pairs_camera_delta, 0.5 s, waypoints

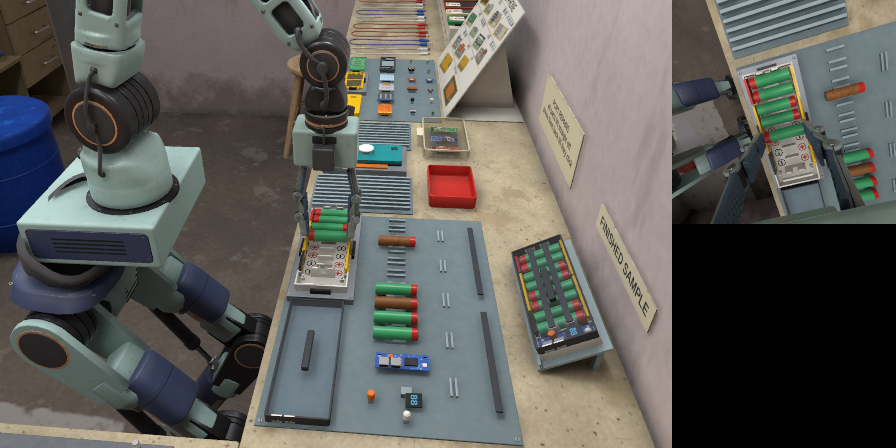R -14 -1 975, 0 82 57, 100 5 -8, 64. Camera 1421, -1 -82 -57

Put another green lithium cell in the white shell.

position x=+1 y=+10 z=+7 grip=-9
